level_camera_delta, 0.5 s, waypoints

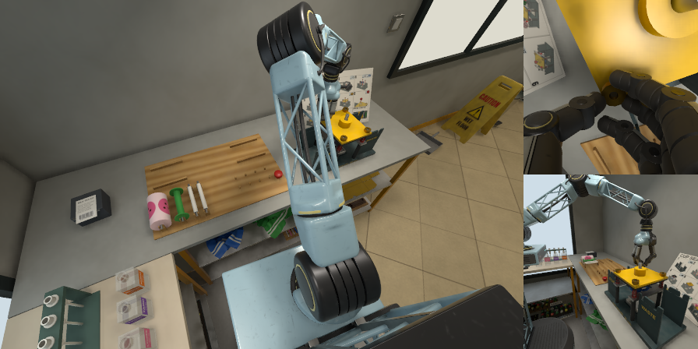R 286 666 863, 1 100 -1, -1 -1 -100, 17, tips 0 -18 174, 30 7 177, 0 23 178, -30 -5 172. Base. Head -19 53. Camera 889, 0 80 60, 100 0 0

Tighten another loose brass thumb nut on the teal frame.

R497498501500521500485t500525488i500488494m500478491r500500500 B500500500
